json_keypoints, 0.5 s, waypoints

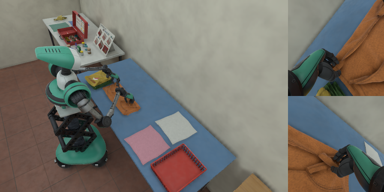R 514 -155 47, -4 0 -100, 99 -14 -4, 24, tips 15 28 124, 21 66 125, 4 68 125, -13 66 122, -29 69 110. L 535 169 34, -2 2 -100, -93 37 3, 22, tips 14 -28 124, 22 -65 126, 4 -65 125, -13 -66 122, -28 -68 110. Base. Camera -155 -1251 1395, 44 56 -70, 83 -56 7
{"right": {"points": [518.6, -155.2, 167.4, 492.3, -151.7, 48.3, 535.5, -157.6, 46.6], "thumb": [15.0, 28.4, 124.3], "index": [20.9, 66.5, 125.2], "middle": [4.3, 67.6, 125.5], "ring": [-12.6, 66.2, 122.5], "little": [-29.0, 68.8, 110.3]}, "left": {"points": [538.0, 167.4, 153.7, 515.6, 177.2, 34.3, 554.3, 161.8, 33.1], "thumb": [14.5, -28.4, 124.2], "index": [21.8, -64.6, 125.5], "middle": [4.1, -65.5, 124.5], "ring": [-13.0, -66.3, 122.3], "little": [-28.4, -67.8, 109.6]}, "base": [0.0, 0.0, 0.000]}

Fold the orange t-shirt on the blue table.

{"right": {"points": [526.0, -152.3, 168.2, 492.8, -147.7, 50.1, 543.9, -154.1, 46.8], "thumb": [15.0, 23.4, 124.3], "index": [20.9, 70.5, 125.2], "middle": [3.8, 69.8, 125.2], "ring": [-12.1, 70.1, 122.1], "little": [-28.6, 72.2, 109.4]}, "left": {"points": [540.3, 166.4, 153.1, 512.0, 178.5, 34.3, 560.2, 159.2, 32.2], "thumb": [14.7, -22.8, 124.6], "index": [21.2, -69.7, 125.7], "middle": [4.1, -70.5, 125.5], "ring": [-12.5, -70.0, 121.9], "little": [-27.4, -72.8, 109.7]}, "base": [-0.1, 0.0, 0.000]}
